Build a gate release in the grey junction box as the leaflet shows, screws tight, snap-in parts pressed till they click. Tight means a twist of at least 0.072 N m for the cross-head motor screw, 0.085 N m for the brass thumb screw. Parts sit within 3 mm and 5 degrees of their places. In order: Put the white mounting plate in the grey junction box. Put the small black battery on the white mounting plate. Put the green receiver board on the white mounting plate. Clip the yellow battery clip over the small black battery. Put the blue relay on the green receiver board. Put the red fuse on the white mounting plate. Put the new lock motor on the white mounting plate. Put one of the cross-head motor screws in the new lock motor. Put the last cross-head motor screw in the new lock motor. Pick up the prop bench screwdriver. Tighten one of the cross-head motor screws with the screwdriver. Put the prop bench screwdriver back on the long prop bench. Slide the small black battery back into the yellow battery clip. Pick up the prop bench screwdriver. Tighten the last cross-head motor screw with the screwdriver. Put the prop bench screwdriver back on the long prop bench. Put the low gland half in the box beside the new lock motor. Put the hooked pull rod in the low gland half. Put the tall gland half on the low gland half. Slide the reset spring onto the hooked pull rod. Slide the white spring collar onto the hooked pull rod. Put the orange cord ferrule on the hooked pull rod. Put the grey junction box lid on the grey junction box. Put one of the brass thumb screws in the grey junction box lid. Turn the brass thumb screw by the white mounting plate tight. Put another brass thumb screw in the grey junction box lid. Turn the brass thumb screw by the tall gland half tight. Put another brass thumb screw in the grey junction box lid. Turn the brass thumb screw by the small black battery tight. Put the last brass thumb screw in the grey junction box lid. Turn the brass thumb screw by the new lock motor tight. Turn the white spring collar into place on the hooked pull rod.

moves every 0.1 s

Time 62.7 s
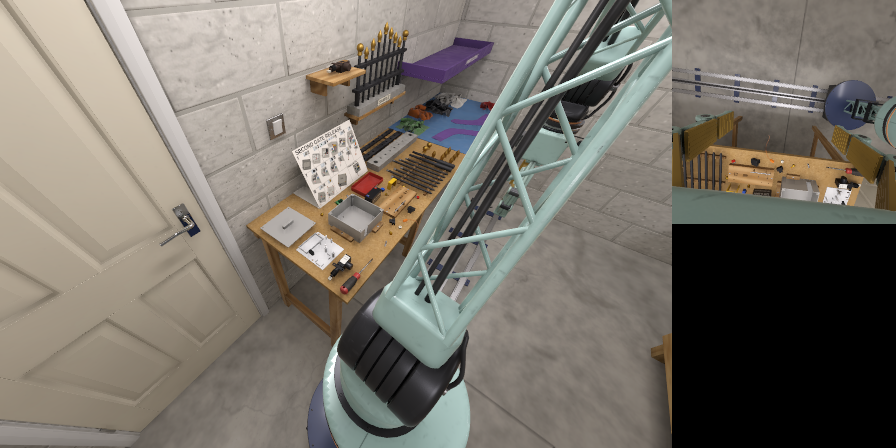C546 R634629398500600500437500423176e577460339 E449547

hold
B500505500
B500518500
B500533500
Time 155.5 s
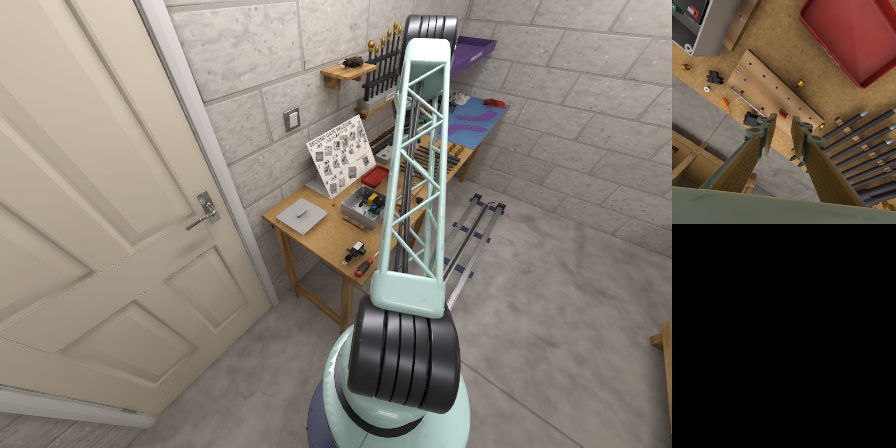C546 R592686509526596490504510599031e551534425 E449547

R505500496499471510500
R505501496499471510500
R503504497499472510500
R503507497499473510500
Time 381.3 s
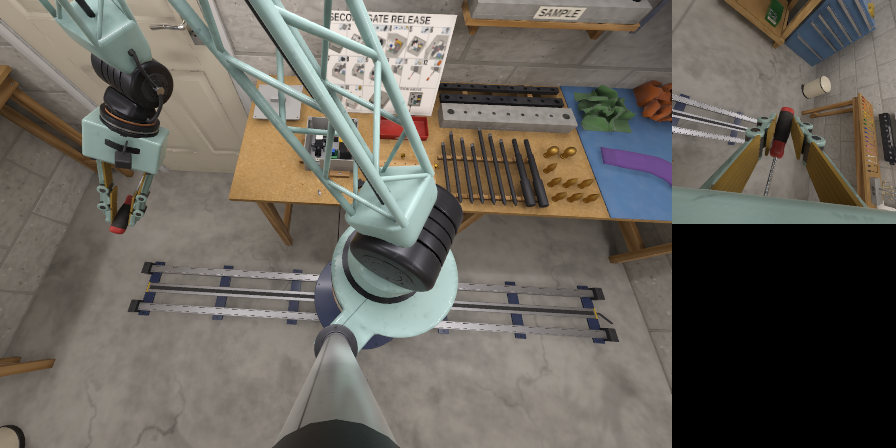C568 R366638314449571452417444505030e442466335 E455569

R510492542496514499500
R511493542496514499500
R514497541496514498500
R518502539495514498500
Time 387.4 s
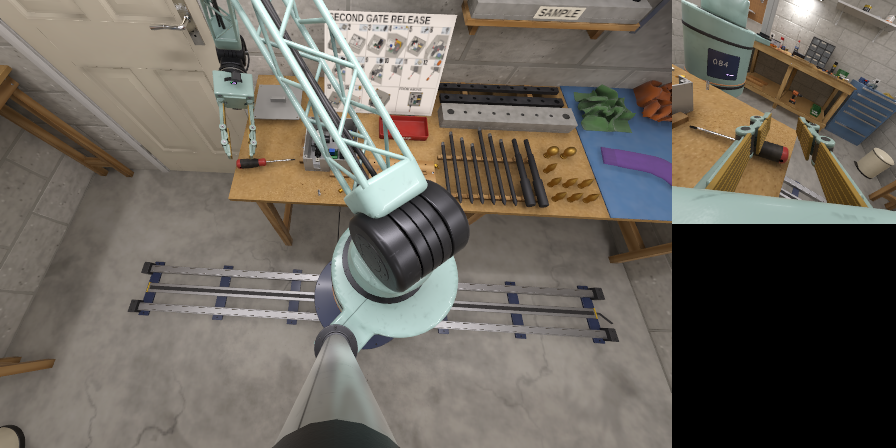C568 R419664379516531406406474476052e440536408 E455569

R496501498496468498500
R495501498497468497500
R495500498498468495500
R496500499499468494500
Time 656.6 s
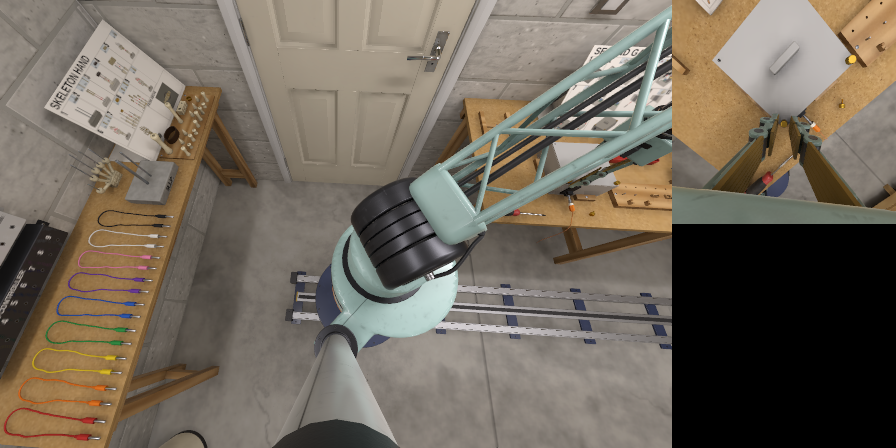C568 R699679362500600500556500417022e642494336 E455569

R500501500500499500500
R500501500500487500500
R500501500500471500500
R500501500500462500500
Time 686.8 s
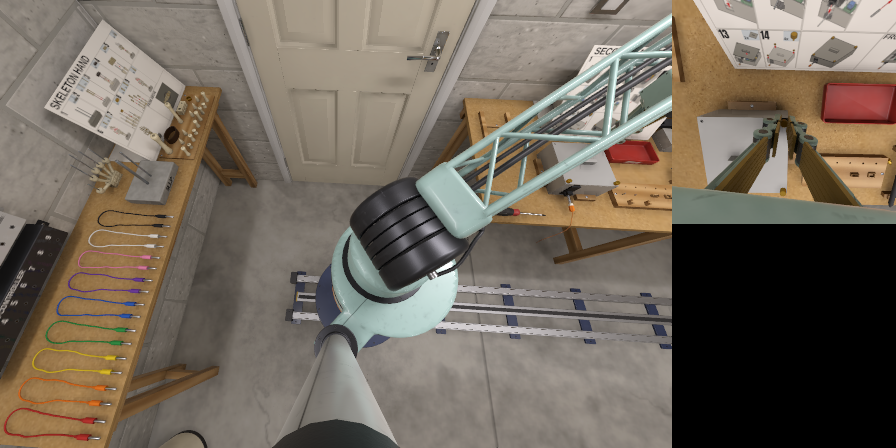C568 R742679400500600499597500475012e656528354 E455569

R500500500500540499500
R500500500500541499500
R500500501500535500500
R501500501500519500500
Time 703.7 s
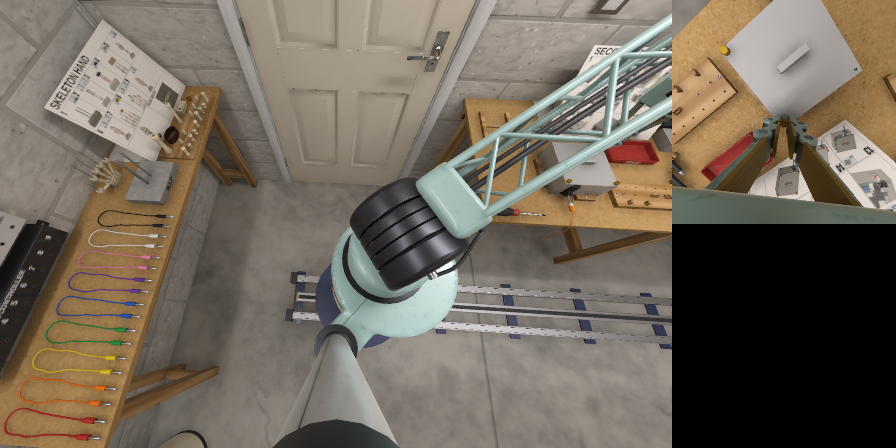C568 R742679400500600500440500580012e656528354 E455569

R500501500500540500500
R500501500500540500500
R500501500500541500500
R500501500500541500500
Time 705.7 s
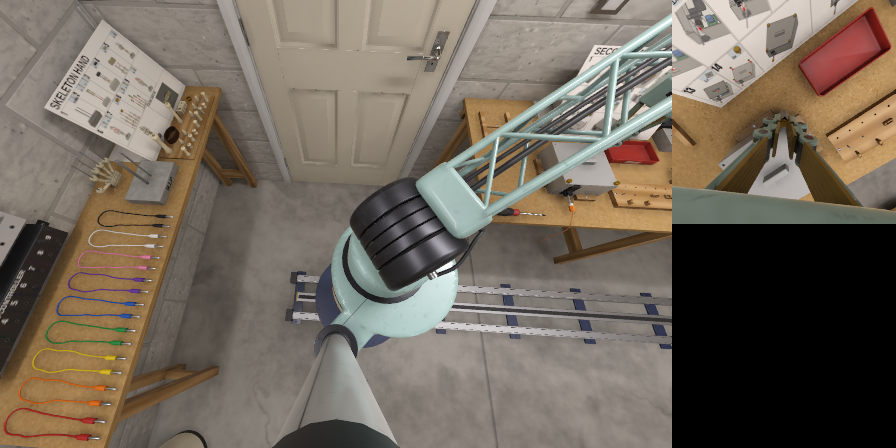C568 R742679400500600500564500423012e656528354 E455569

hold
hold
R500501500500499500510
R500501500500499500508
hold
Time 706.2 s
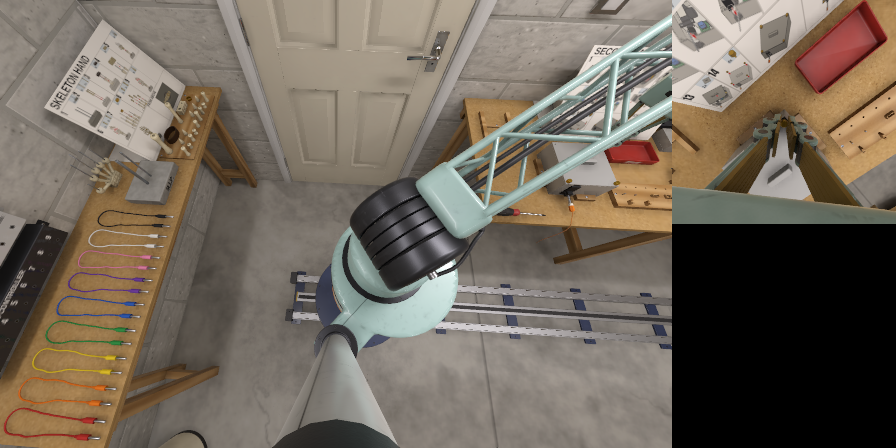C568 R742679400500600500562500422012e656528354 E455569

hold
R500501500500497500500
R500501500500482500500
R500501500500466500500
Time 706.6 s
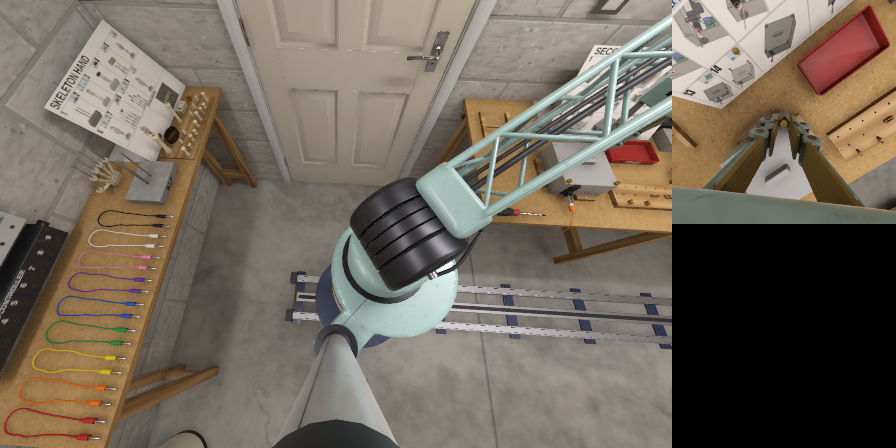C568 R742679400500600500570500429020e656528354 E455569

R500501500500460500500
R500501500500459500500
R500501500500459500500
R500501500500459500500
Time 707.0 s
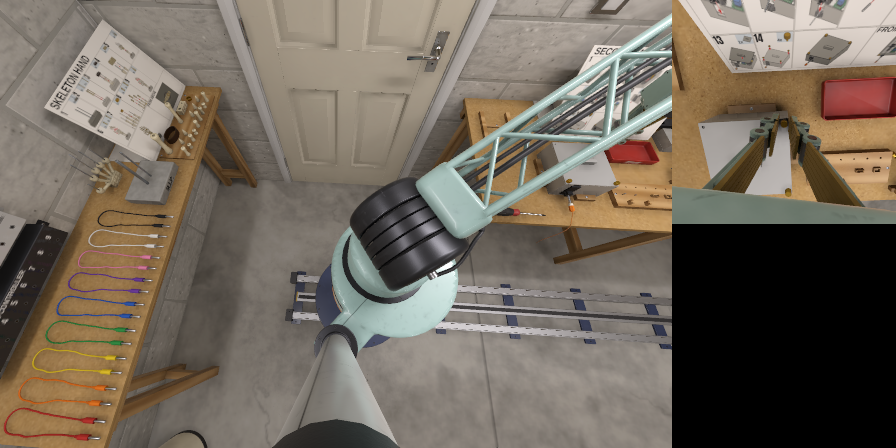C568 R742679400500600500599500483020e656528354 E455569

R500501500500459500500
R500501499500459500500
R500501499500459500500
R501501500500460500500
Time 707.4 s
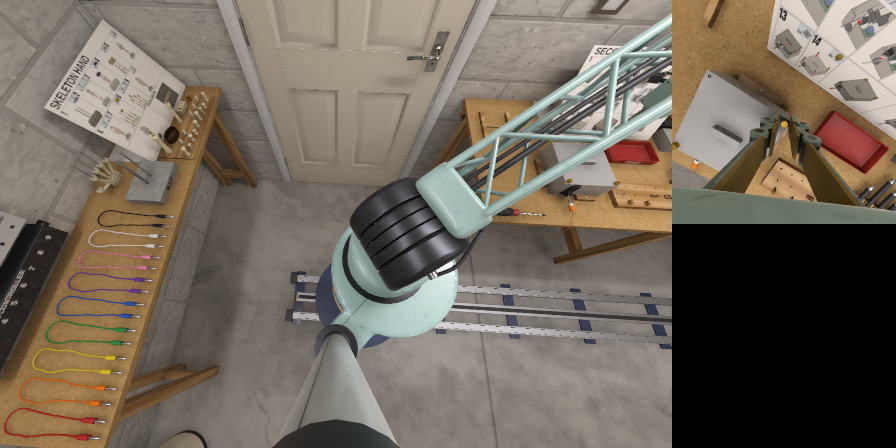C568 R742679400500600500590500544020e656528354 E455569

R501501500500460500500
R501501500500460500500
R500501500500460500500
R500501500500460500500
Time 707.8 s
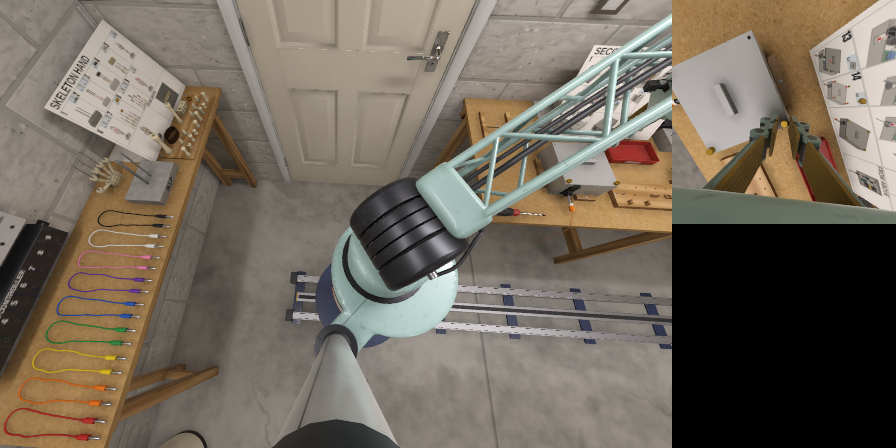C568 R742679400500600500547501588020e656528354 E455569

R500501500500459500500
R500501500501459500500
R500501501501460500500
R501501500500460500500
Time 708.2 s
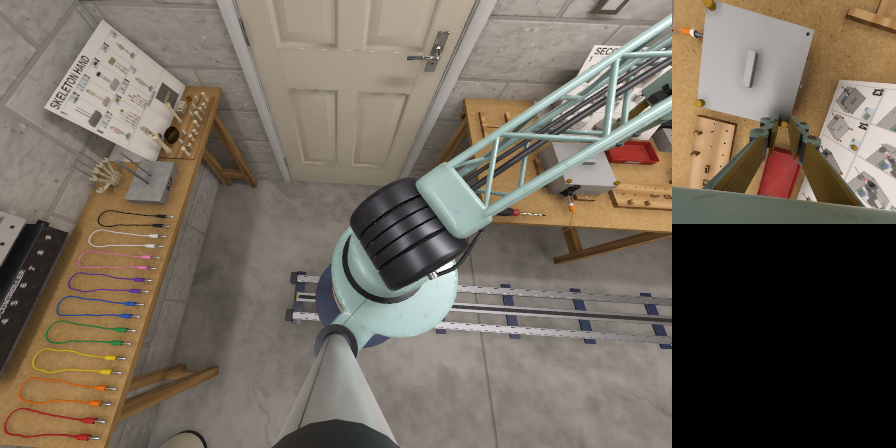C568 R742679400500600500487500599020e656528354 E455569

R501502501500460500500
R500501501500459500500
R500501500500459500500
R500501500500460500500
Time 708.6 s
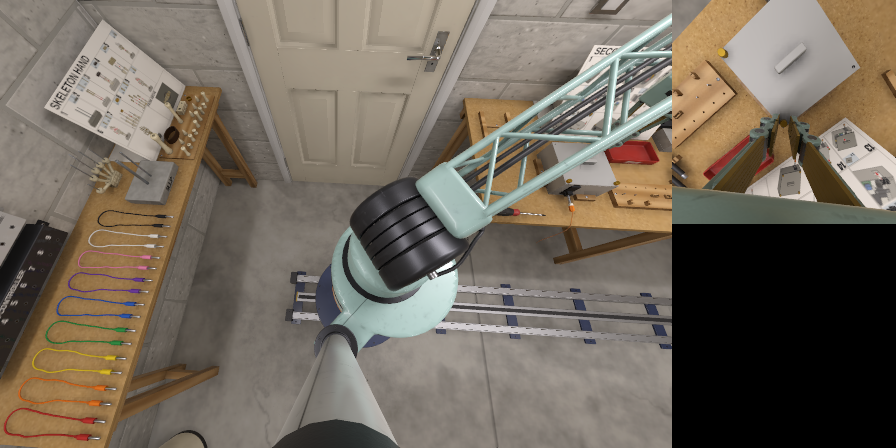C568 R742679400500600500431500572020e656528354 E455569

R500501499500460500500
R500501499501459500500
R500501500501460500500
R500501500500460500500
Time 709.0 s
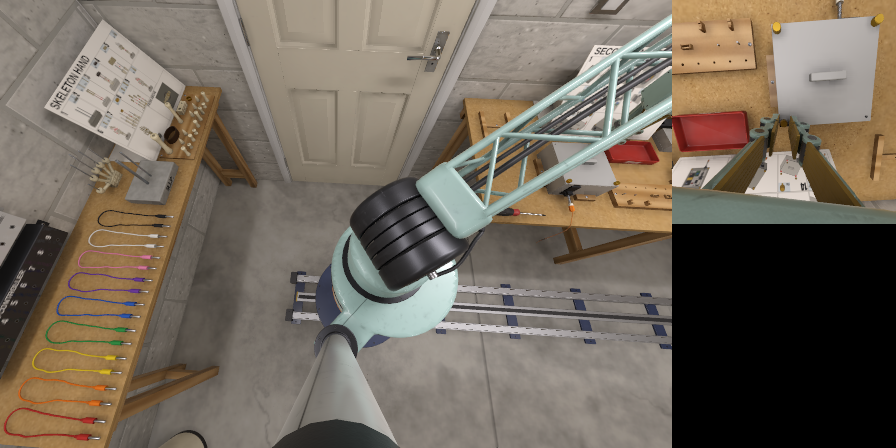C568 R742679400500600500402500519020e656528354 E455569

R500501500500459500500
R500501499500460499500
R501501499500460499500
R500501500500459500500
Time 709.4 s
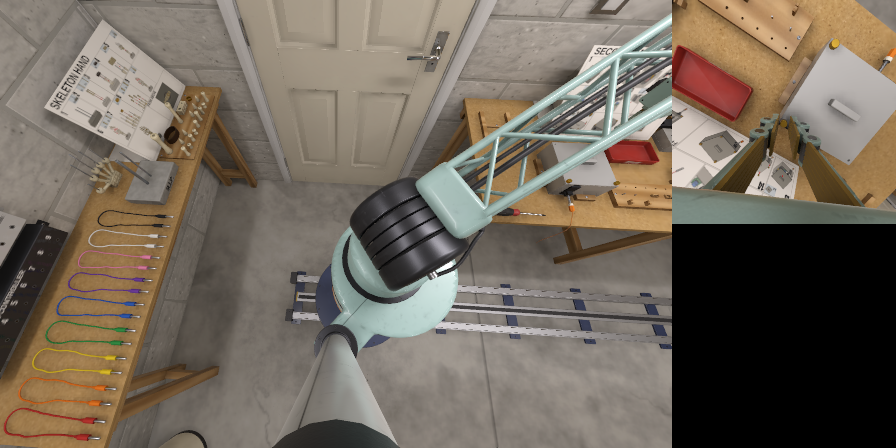C568 R742679400500600500409500458020e656528354 E455569

R500502500500460500500
R500501500500460500500
R501501500500459500500
R501501500500459500500
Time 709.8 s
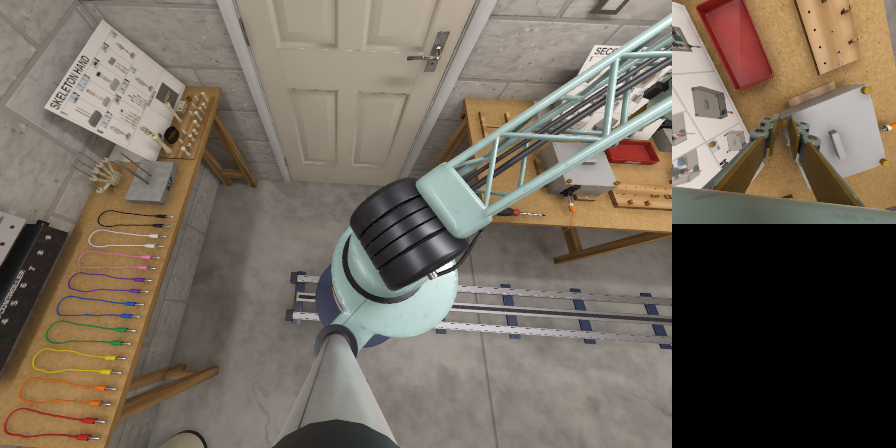C568 R742679400500600499451499413020e656528354 E455569

R500501500500460500500
R500501501500460500500
R500501500501460500500
R500501500501465500500
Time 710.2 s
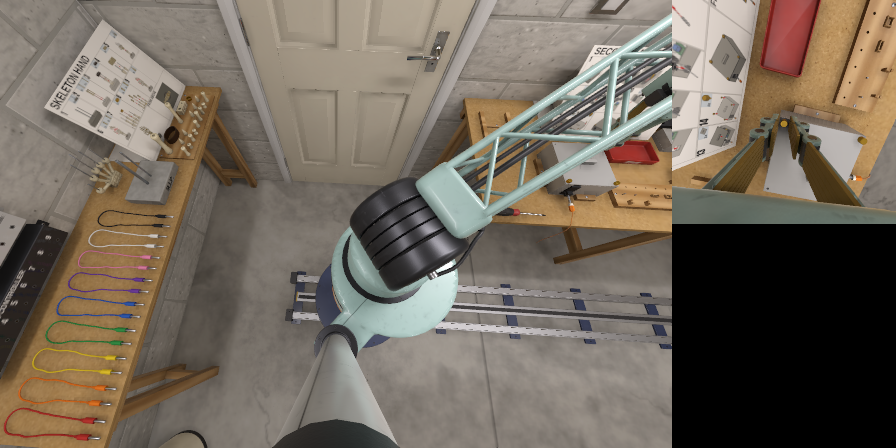C568 R742679400500600500512500401020e656528354 E455569

R501501500500480500500
R501501501500494500480
hold
hold
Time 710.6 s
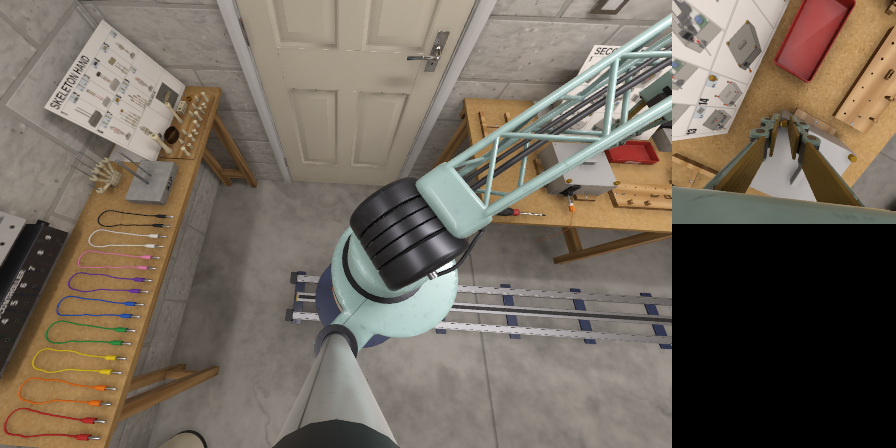C568 R742679400500600500529500404014e656528354 E455569

R500501500
hold
hold
R500501500500506500500
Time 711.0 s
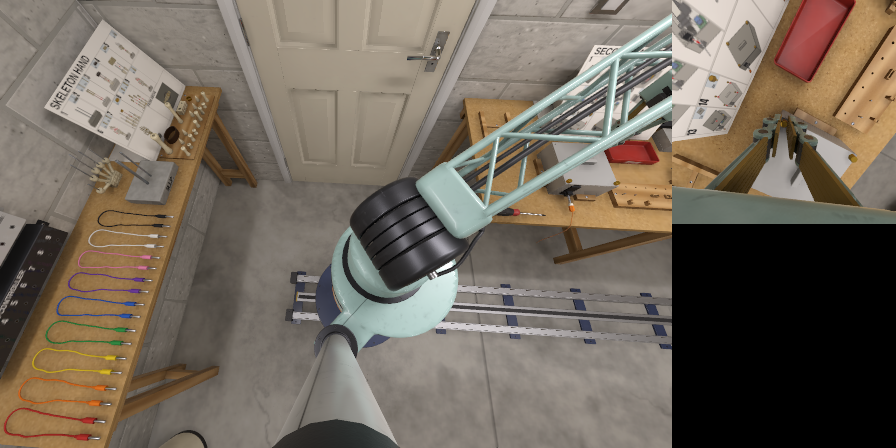C568 R742679400500600500529500404012e656528354 E455569

R500501500500521500500
R500501500500534500500
R500501500500539500500
R500501500500540500500
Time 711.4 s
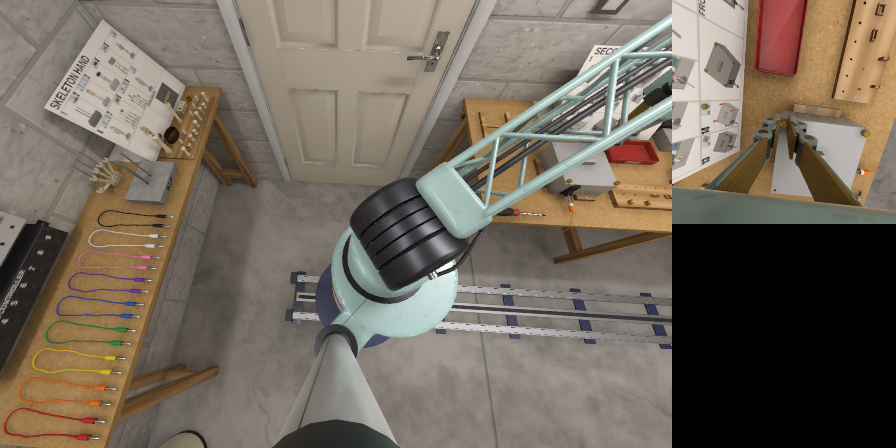C568 R742679400500600500493500400012e656528354 E455569

R500501500500540500500
R500501500500540500500
R500501500500540500500
R500501500500540500500
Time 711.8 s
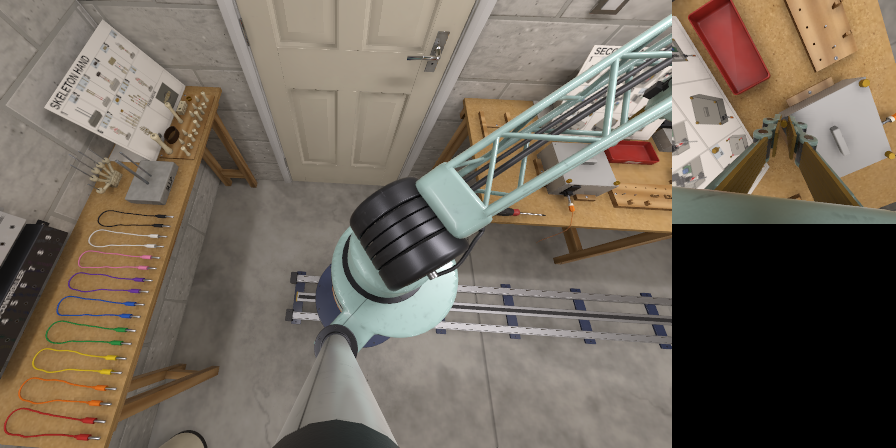C568 R742679400500600500432500427012e656528354 E455569

R500501500500540500500
R500501500500540500500
R500501500500540500500
R500501500500541500500
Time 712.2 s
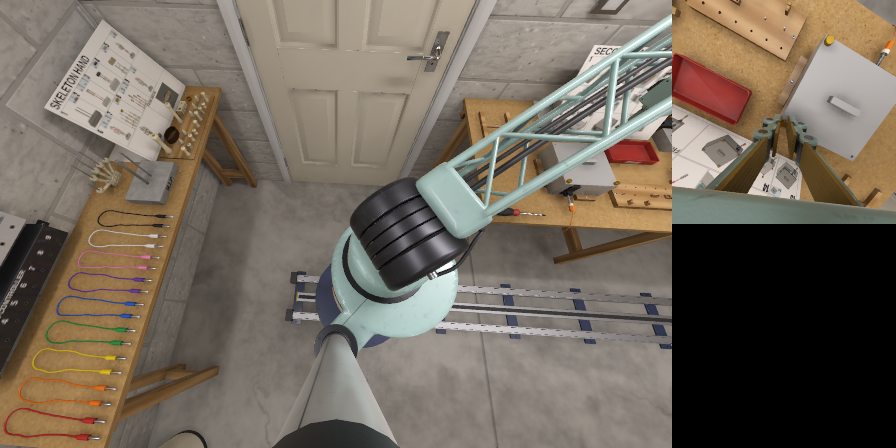C568 R742679400500600500402500479012e656528354 E455569

R500501500500540500500
R500501500500540500500
R500501501500540500500
R500501501500540500500
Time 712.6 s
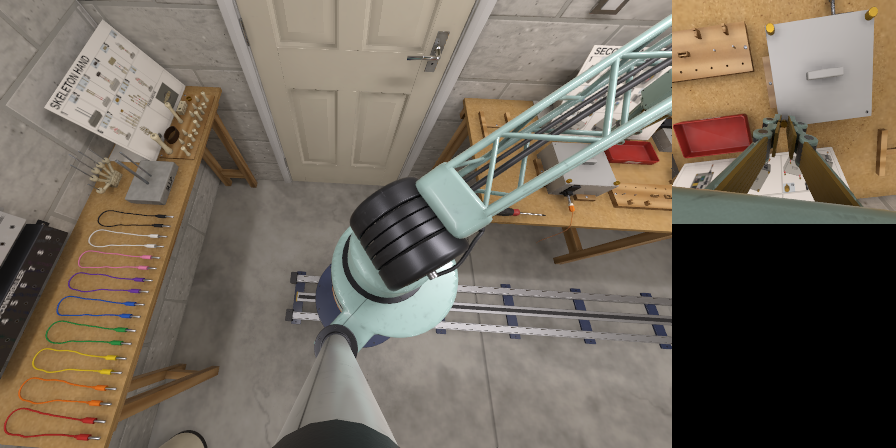C568 R742679400500600500408500539012e656528354 E455569

R500501500500540500500
R500501500500540500500
R500501500500540500500
R500501500500540500500
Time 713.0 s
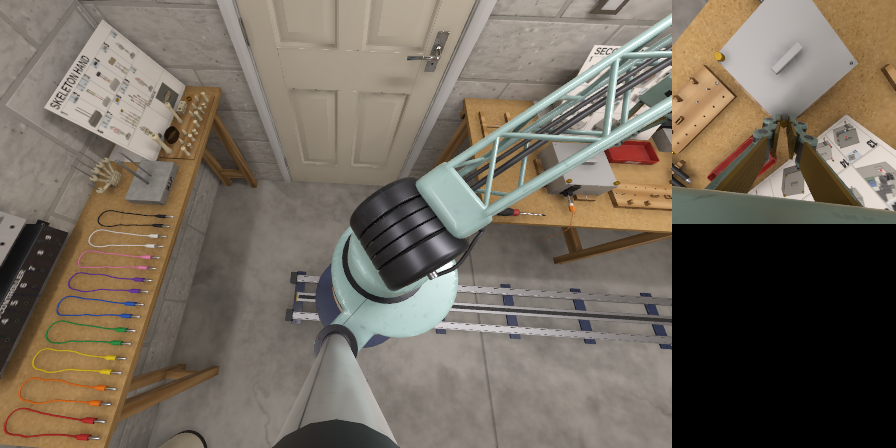C568 R742679400500600500447500585012e656528353 E455569

R500501500500540500500
R500501500500540500500
R500501500500540500500
R500501500500540500500
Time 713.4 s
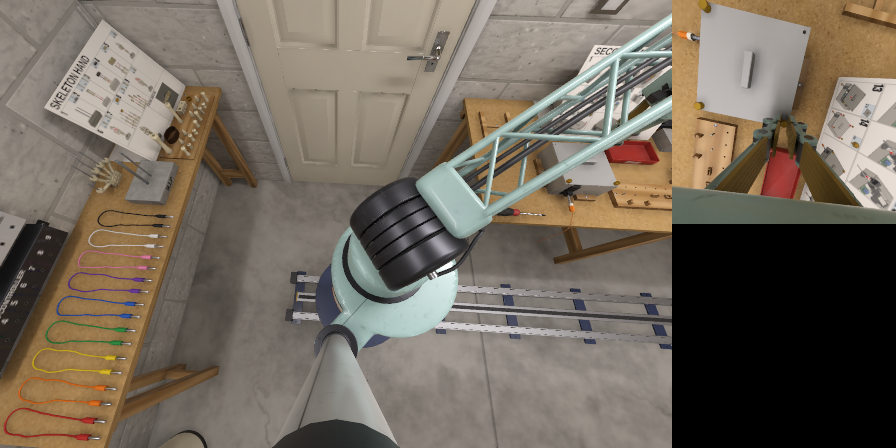C568 R742679400500600500506500600012e656528354 E455569

R500501500500540500500
R500501500500540500500
R500501500500540500500
R500501500500540499500
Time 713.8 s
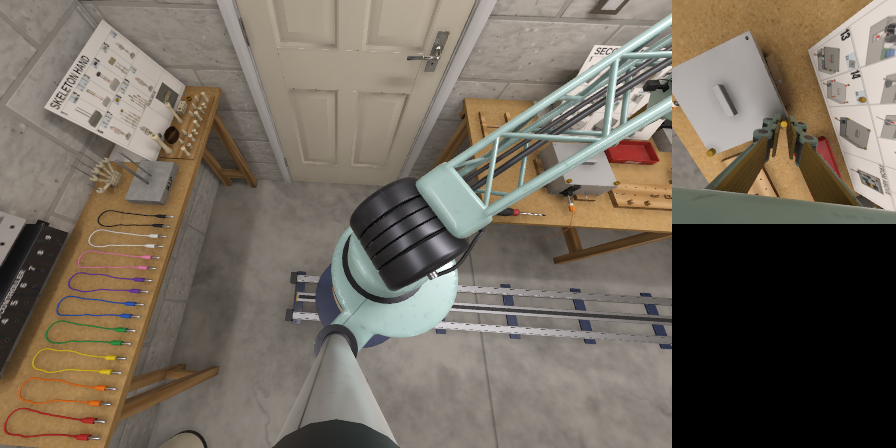C568 R742679400500600500556501583012e656529354 E455569

R500501500500539499500
R500501500500526500500
R500501500500510500500
hold
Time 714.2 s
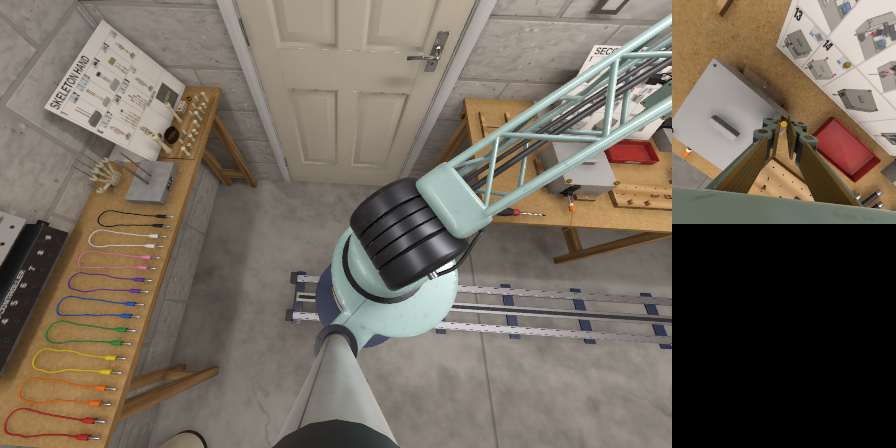C568 R742679400500600500587500549012e656528354 E455569

hold
R500501500500514500500
R500501500500526500500
R500501500500520500500
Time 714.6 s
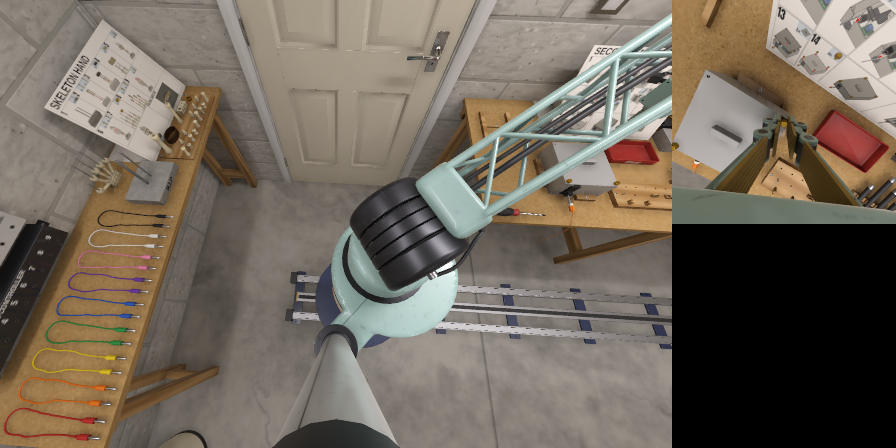C568 R742679400500600500595500531012e656528354 E455569

hold
R500501500500501500500
hold
R500501501500500500511
hold
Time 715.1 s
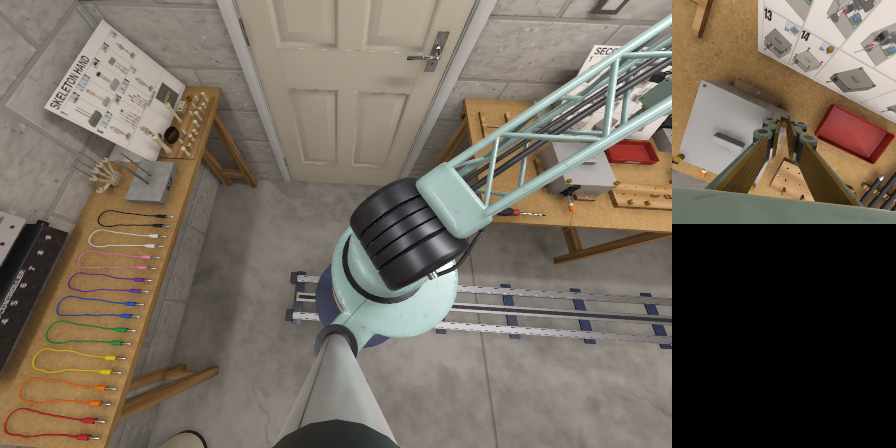C568 R742679400500600500597500525012e656528354 E455569

hold
hold
R499502500
hold
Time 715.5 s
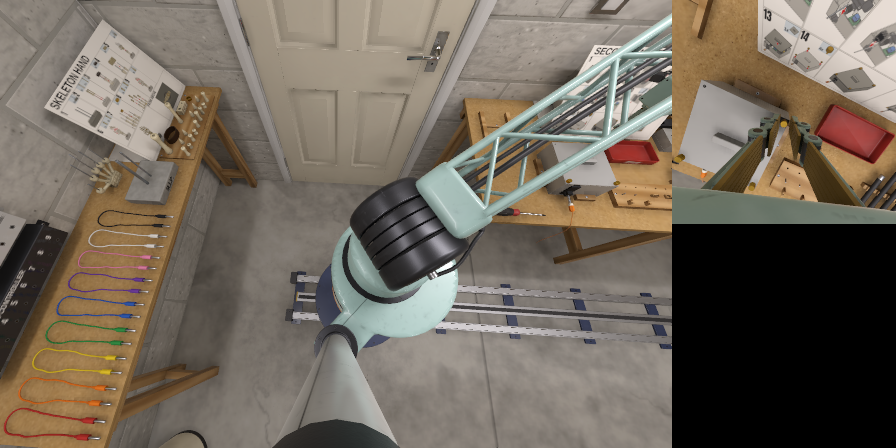C568 R742679400500600500597500525023e656528354 E455569

R500500500
R500493500
R498485500500500500540
R488480502500501500540
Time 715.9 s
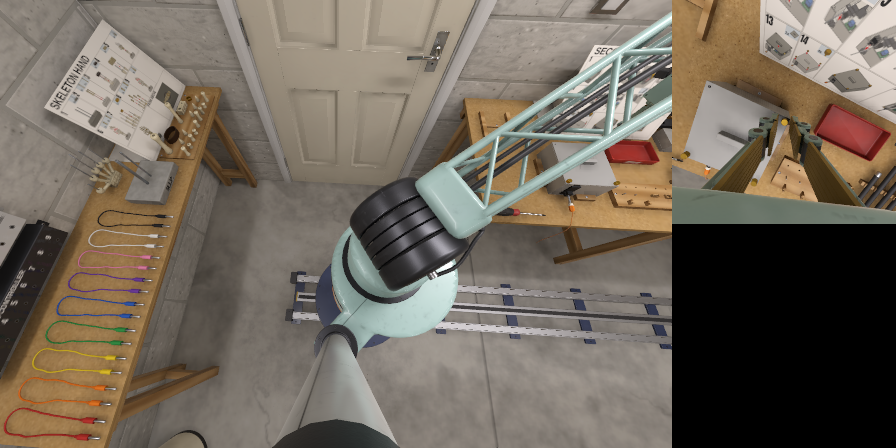C568 R741675400500600500597500525023e655526353 E455569

R476481504500501500540
R461486506500501500540
R451490506500501500540
R446494507499501501540
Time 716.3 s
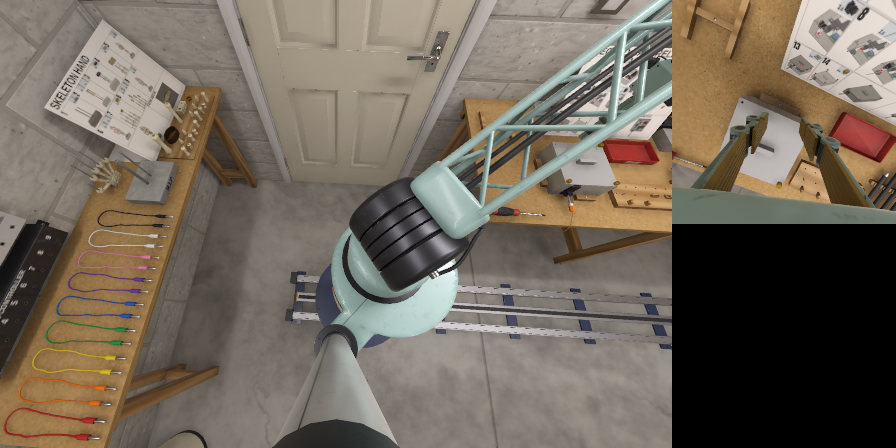C568 R723669402502600501597498523071e646512354 E455569

R446495508499501502540
R447497507499501502540
R446497507499501502540
R446497508499501502540
